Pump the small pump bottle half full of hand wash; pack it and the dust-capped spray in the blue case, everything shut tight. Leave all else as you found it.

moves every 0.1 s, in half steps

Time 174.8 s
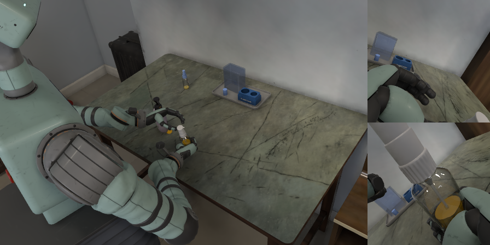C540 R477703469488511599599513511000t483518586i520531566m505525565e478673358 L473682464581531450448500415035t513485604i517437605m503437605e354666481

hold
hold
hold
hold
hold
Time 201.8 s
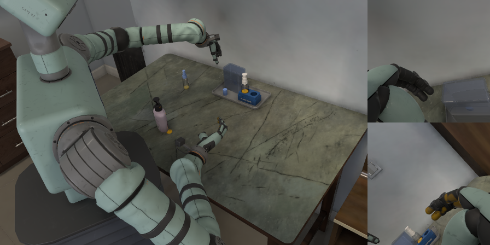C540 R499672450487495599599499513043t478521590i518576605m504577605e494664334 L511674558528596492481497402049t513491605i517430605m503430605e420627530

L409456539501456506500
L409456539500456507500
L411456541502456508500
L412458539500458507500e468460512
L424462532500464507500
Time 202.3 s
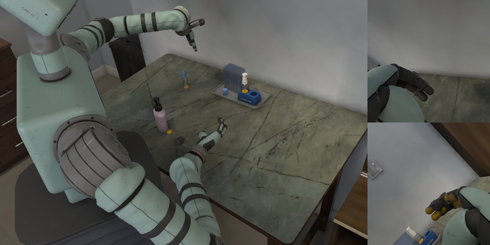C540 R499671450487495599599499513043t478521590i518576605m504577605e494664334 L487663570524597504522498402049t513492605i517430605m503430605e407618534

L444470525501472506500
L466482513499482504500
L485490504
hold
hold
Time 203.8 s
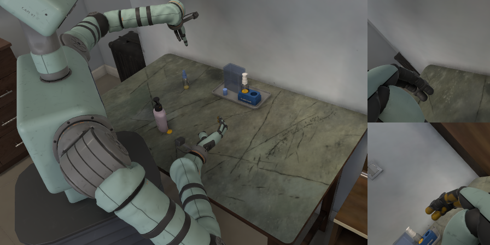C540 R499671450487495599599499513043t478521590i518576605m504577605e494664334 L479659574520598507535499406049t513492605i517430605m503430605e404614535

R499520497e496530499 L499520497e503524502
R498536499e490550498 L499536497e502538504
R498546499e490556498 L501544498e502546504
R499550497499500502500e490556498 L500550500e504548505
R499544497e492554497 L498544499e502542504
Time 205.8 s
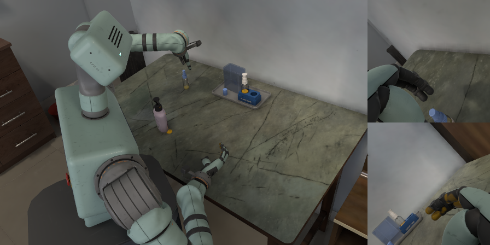C540 R499701450487495599599500513043t478521590i518576605m504577605e490703332 L479689574521598507535499406049t513492605i517430605m503430605e404638539

hold
L482508502501492503500
L467518509501486503500
L466518510501486503500
L471514507501486503500
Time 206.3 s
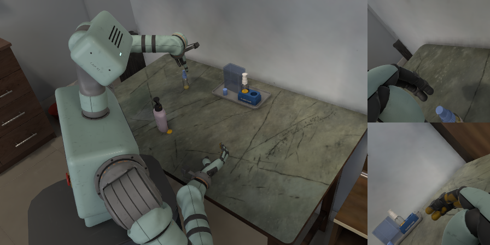C540 R499701450487495599599500513043t478521590i518576605m504577605e490703332 L474692576519598509542500409049t513492605i517430605m503430605e402638539

L482508502
L493500500
hold
hold
hold
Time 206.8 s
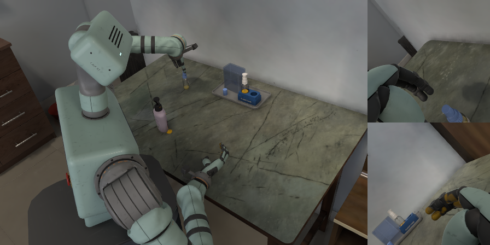C540 R499701450487495599599500513043t478521590i518576605m504577605e490703332 L471693576517598509546500411049t513492605i517430605m503430605e401638539

hold
hold
hold
L503510499t500495500i500505500m500505500
L504522501
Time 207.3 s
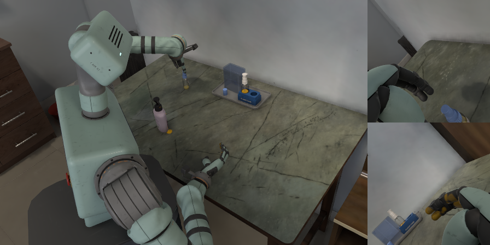C540 R499701450487495599599500513043t478521590i518576605m504577605e490703332 L472695577517598509546500411048t513491605i517431605m503431605e402639539

L504526501i500505500m500505500
L506524499t500496500i500505500m500505500
L504520501t500496500i500505500m500505500
L503520499t500496500i500505500m500505500
L503520499501500498500t500496500i500505500m500505500
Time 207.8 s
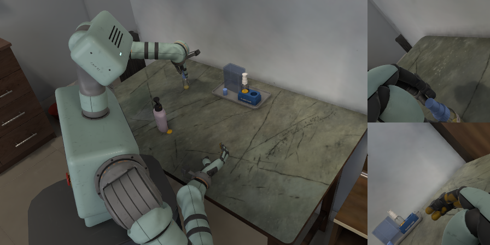C540 R499701450487495599599500513043t478521590i518576605m504577605e490703332 L473702577517598509546500411033t513484605i517439605m504439605e404644539

L503520499t500495500i500505500m500505500
L501510498t500495500i500505500m500505500
Lt500495500i500505500m500505500
Lt500495500i500505500m500505500
Lt500495500i500505500m500505500
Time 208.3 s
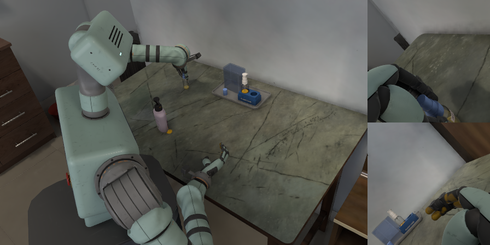C540 R499701450487495599599500513043t478521590i518576605m504577605e490703332 L474705578518598509546500411019t513478605i517446605m504446605e405646538

Lt500495500i500505500m500505500
Lt500499500i500502500m500501500
Lt500493498i500503499m500501499
Lt500488496i500506497m500502498
Lt501485495i500508497m500504498
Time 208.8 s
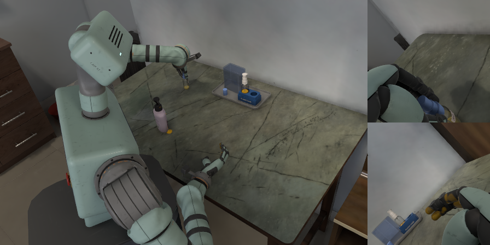C540 R499701450487495599599500513043t478521590i518576605m504577605e490703332 L474705578518598509546500411015t513475605i517448605m503448605e405646538

hold
Li499509497m500506498
hold
Li499510497
hold
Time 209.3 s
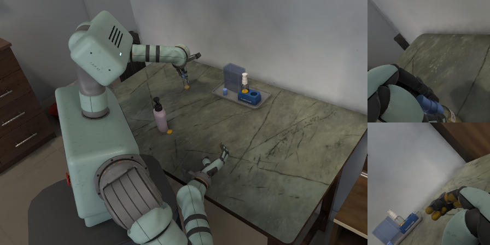C540 R499701450487495599599500513043t478521590i518576605m504577605e490703332 L474705578518598509546500411013t513474604i517448605m503448605e404646538

hold
L502476497
L503446495500502500500
L524436483502512501500
L553442466505528503500
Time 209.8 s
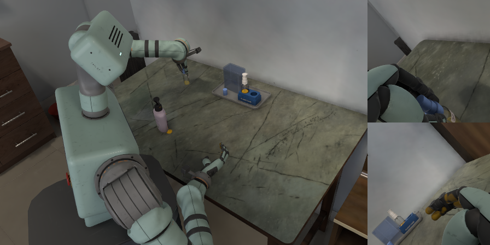C540 R499701450487495599599500513043t478521590i518576605m504577605e490703332 L476697576518598509542501409013t513475604i517449605m503449605e405643539

L571452454505536506500
L577456451505540506500
L580458451507540505500
L579460450506540502500
L577460449506540502500
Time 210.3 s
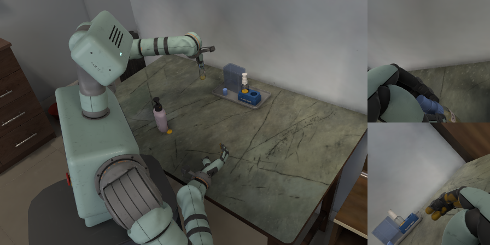C540 R499701450487495599599500513043t478521590i518576605m504577605e490703332 L495686565516598509510507401013t513475604i517449605m503449605e416646539

L577460449508540503500
L577460451509540501500
L577460451507540500500
L577460449507540500500
L577458449508540498500
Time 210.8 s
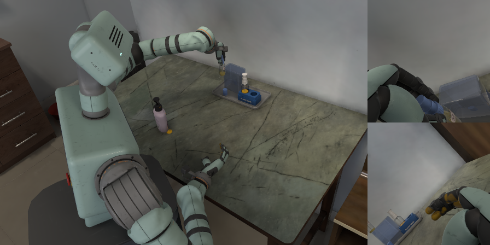C540 R499701450487495599599500513043t478521590i518576605m504577605e490703332 L520675550517598509468514406013t513475604i517449605m503449605e431648536

L576460450508540498500
L576460450508540498500
L576462450508540498500
L576464450507540497500
L562498460505534496500
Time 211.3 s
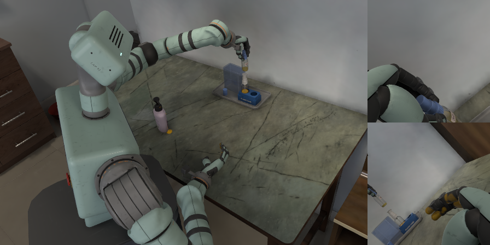C540 R499701450487495599599500513043t478521590i518576605m504577605e490703332 L542665537521597509436521426013t513475604i517449605m503449605e446648531

L536546476504520498500
L515580489501510498500
L502592497e492540494
L497582501501500498500
L498560499
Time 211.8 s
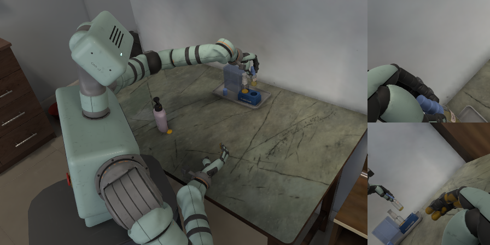C540 R499701450487495599599500513043t478521590i518576605m504577605e490703332 L547685534523597509429523434013t513475604i517449605m503449605e447656529

L498536496
hold
hold
hold
hold
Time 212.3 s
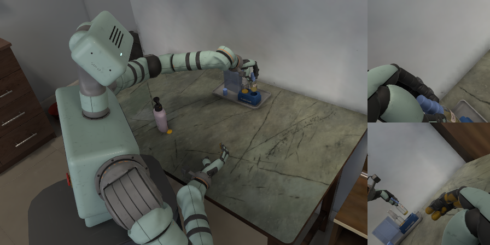C540 R499701450487495599599500513043t478521590i518576605m504577605e490703332 L547690534523597509429523434013t513475604i517449605m503449605e446659528

hold
hold
L498494499
hold
L498496499
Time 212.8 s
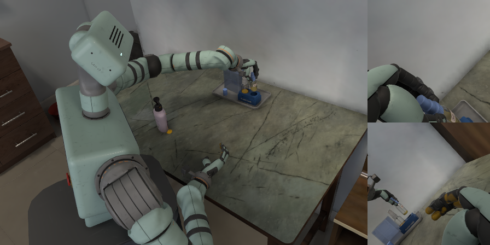C540 R499701450487495599599500513043t478521590i518576605m504577605e490703332 L547689534523597509429523434013t513475604i517449605m503449605e446659528

hold
L498500499498500499500
L498512503494500501500
L498522506492500502500
L499520502
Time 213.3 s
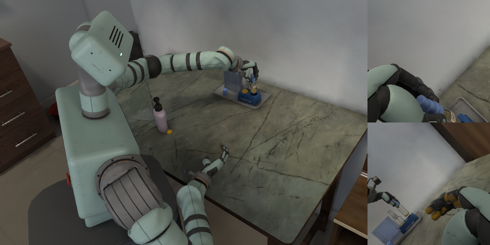C540 R499701450487495599599500513043t478521590i518576605m504577605e490703332 L547693535522597506429520433013t513475604i517449605m503449605e446660528

L498512499
L498508496
L496504495
L496500495497500501500
L498498499492500504500
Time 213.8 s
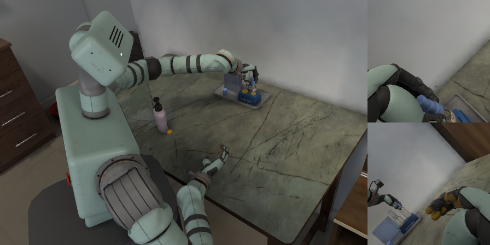C540 R499701450487495599599500513043t478521590i518576605m504577605e490703332 L547696534522597505429520433013t513475604i517449605m503449605e446661528

L502498504487500508500
L504498508484500509500
L506500512482500509500
L506504512484500509500
L503508509489500505500
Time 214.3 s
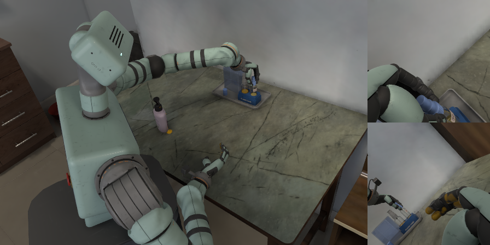C540 R499701450487495599599500513043t478521590i518576605m504577605e490703332 L548697536514598490428503431013t513475604i517449605m503449605e450659526

L501510506493500503500
L499516502
L498520499
L498518499
L498512499
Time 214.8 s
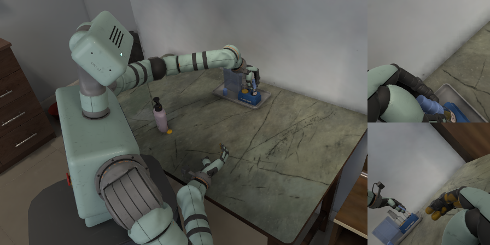C540 R499701450487495599599500513043t478521590i518576605m504577605e490703332 L548702537513598487428500431013t513475604i517449605m503449605e451661525

hold
hold
Lt500488497
L498498499500502500500t500494499i500504499m500502499
Lt501500500i500499500m500499500
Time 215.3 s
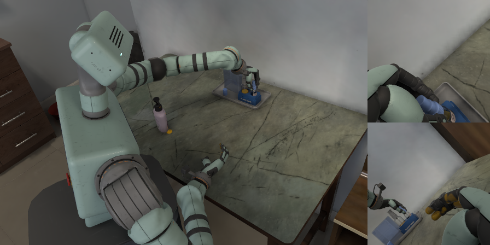C540 R499701450487495599599500513043t478521590i518576605m504577605e490703332 L548703537513598487427500431014t513475604i517449605m503449605e450661525

Lt500501500
L499498497500498500500t500501500i500498500m500498500
Lt500502500i500498500m500498500
L498492499t500503500i500496500m500496500
L497466498t500509500i500490500m500490500
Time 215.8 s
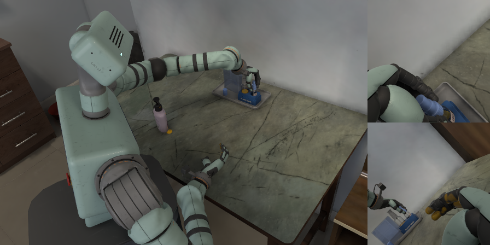C540 R499701450487495599599500513043t478521590i518576605m504577605e490703332 L548703537513598487428500431020t513478605i517446605m503446605e451661525

L495438497502502501500t500513500i500485500m500485500
L484424499502512501500
L471422499502524501500
L456426501505538503500m501497500e460462530
L443428502507550505500
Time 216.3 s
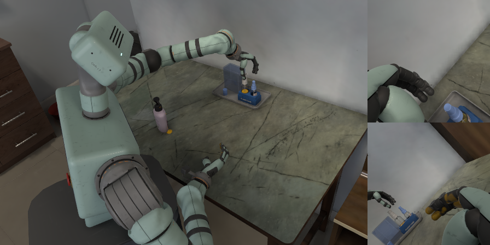C540 R499701450487495599599500513043t478521590i518576605m504577605e490703332 L543685538509599487417501444047t513490605i517431605m503431605e445653531

L438428501505556503500
L437436503505558503500
L445470513508558503500
L455508523509558501500
L467546530507554500500
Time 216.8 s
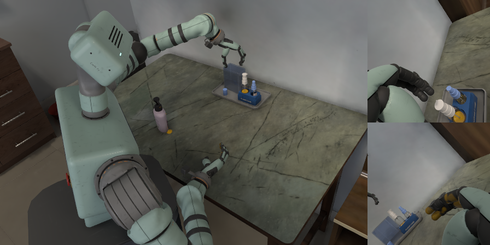C540 R499701450487495599599500513043t478521590i518576605m504577605e490703332 L527675541501600492400501496047t513491605i517431605m504431605e433648536

L472570537504552501500
L475580539507552500500
L477580537508550498500
R499496497 L477570533507544497500
L480560530506538499500
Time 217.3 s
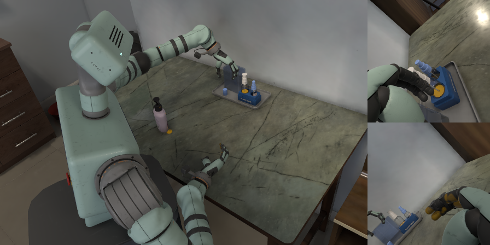C540 R499701450487495599599500513043t478521590i518576605m504577605e490703332 L521695551500600497407501538047t513491605i517431605m504431605e435658533

L484544520506530499500
L489528512506520499500
L494510505504510501500
hold
hold
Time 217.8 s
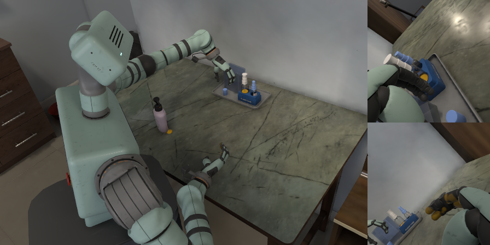C540 R499701450487495599599500513043t478521590i518576605m504577605e490703332 L518704556500600500417500556047t513491605i517431605m504431605e440660531

hold
L499496497
L499504497t500494500i500505500m500505500
L499518497
L499526497i500505500m500505500
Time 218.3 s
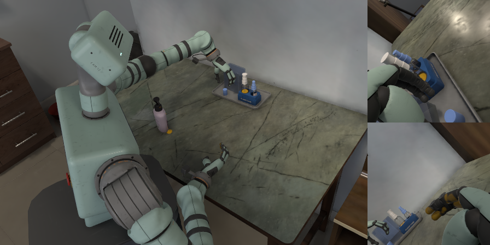C540 R499701450487495599599500513043t478521590i518576605m504577605e490703332 L518706555500600500417500556041t513487605i517434606m504434605e440661530

L499524497t500495500i500505500m500505500
L498522496t500496500i500505500m500505500
L497522498t500496500i500506500m500505500
L498520499t500496500i500506500m500505500
L499520497t500496500i500506500m500505500
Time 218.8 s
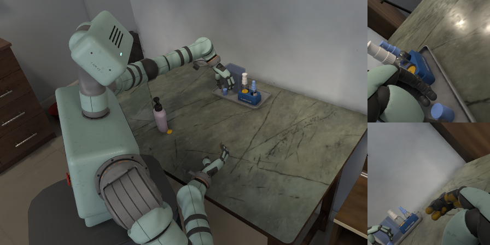C540 R499701450487495599599500513043t478521590i518576605m504577605e490703332 L518714556500600500417500556028t513482605i517442606m504441605e442663528

L498516496t500495500i500506500m500505500
Lt500495500i500506500m500505500
Lt499495500i500506500m500505500
Lt499495500i500506500m500505500
Lt500499500i500501500m500505500
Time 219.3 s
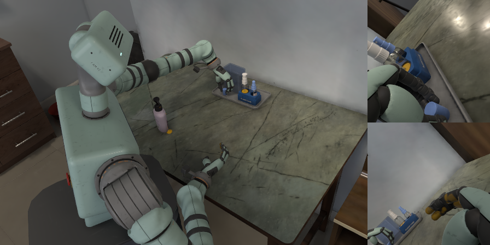C540 R499701450487495599599500513043t478521590i518576605m504577605e490703332 L518716556500600500417500556015t512477605i517449606m504448605e443664528

Lm500503500
L499496497t501492498i500506498m500501499
Lt501487496i500509497m500501498
hold
Lm500503499
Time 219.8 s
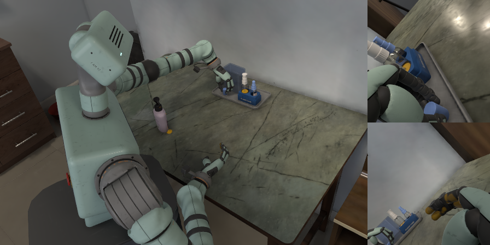C540 R499701450487495599599500513043t478521590i518576605m504577605e490703332 L518716556500600500417500556013t513475605i518450606m504449605e443664528

Li499508497
Lm500504499
L499496494
hold
hold
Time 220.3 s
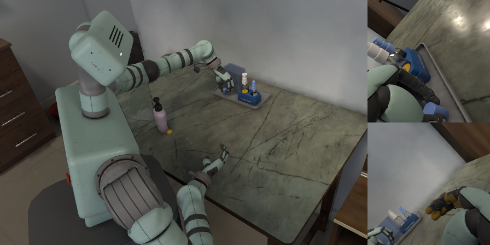C540 R499701450487495599599500513043t478521590i518576605m504577605e490703332 L519716555500600500417500556012t513475604i518451605m503449605e443664528

hold
L497464498
L497430498
L498406496
L501396496500498500500t500488497i500508497m500505498
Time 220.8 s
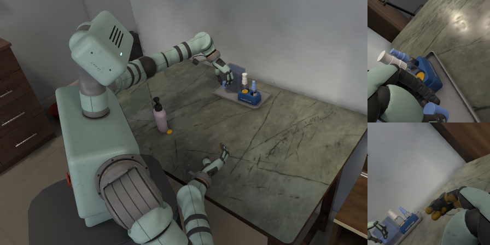C540 R499701450487495599599500513043t478521590i518576605m504577605e490703332 L518707555500600500417500556012t513475604i518451605m503449605e440660531

L512400489498490499500t500487497i499509497
L529410479498480499500t500488497i499508498
L550428466498466499500t501490497i499507498
L564444457498454499500
L571452450499450497500t501489497
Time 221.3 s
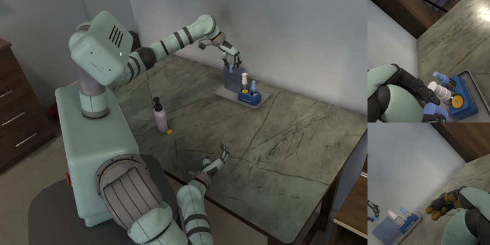C540 R499701450487495599599500513043t478521590i518576605m504577605e490703332 L527684550500600500407500538012t512475605i517451606m503449605e441652532

L573452451499450497500t501487497i500508497
L572452452498450496500t501486496i500509497
L566464453498454496500t502485496m501506498
L548508465499466497500m501506497
L526554479501480498500
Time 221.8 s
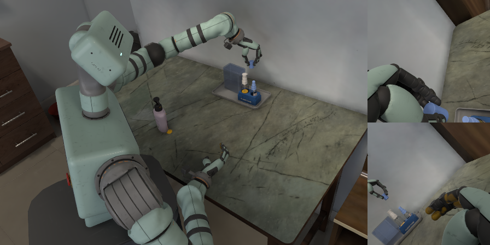C540 R499701450487495599599500513043t478521590i518576605m504577605e490703332 L547676537502600499400502491011t512474605i519452606m504449605e452648528

L508568491
L499556497t501490497i499506498m500505498
L497530498
hold
hold
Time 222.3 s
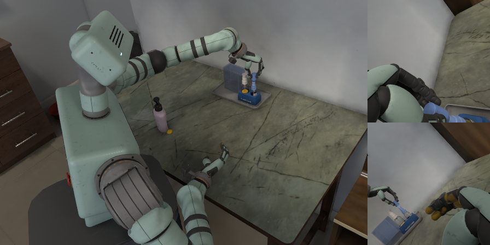C540 R499701450487495599599500513043t478521590i518576605m504577605e490703332 L549688536503600500401503488012t512475605i519452606m504449605e452654527

L498496499
hold
hold
hold
hold
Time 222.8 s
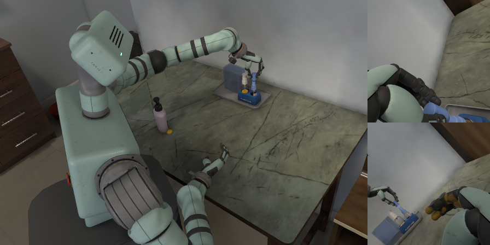C540 R499701450487495599599500513043t478521590i518576605m504577605e490703332 L549688536503600500401503488012t512475605i519452606m503449605e452654527

hold
hold
hold
hold
L497504498498500499500
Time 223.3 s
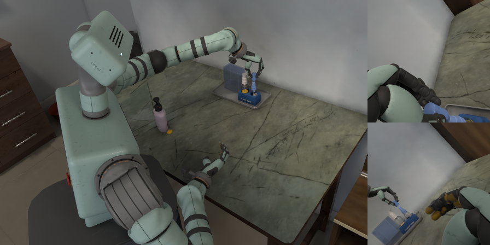C540 R499701450487495599599500513043t478521590i518576605m504577605e490703332 L549688536503600500401503488012t512475605i519452606m503449605e452654527

L496510499497500501500
L498514499
L498516499
L498516496
L498516496
